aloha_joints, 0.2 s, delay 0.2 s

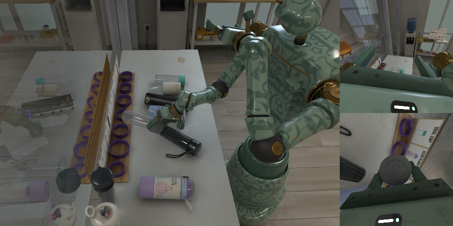R joints 37 -3 -30 90 14 -100 -46, 613 -94 173, 69 -14 -71, 71 31 63, 66. L joints 88 19 -43 121 -110 57 -14, 350 -91 632, 3 -100 -7, -96 -1 -28, 110. Torso joints 318. Base. Camera 803 706 1074, -22 -68 -70, -96 29 2
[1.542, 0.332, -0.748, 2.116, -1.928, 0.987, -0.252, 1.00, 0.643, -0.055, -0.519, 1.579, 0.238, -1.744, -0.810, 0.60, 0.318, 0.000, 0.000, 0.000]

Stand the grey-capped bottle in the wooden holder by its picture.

[1.543, 0.332, -0.748, 2.117, -1.929, 0.987, -0.250, 1.00, 0.625, -0.129, -0.201, 1.672, 0.207, -1.704, -0.444, 0.51, 0.318, 0.000, 0.000, 0.000]
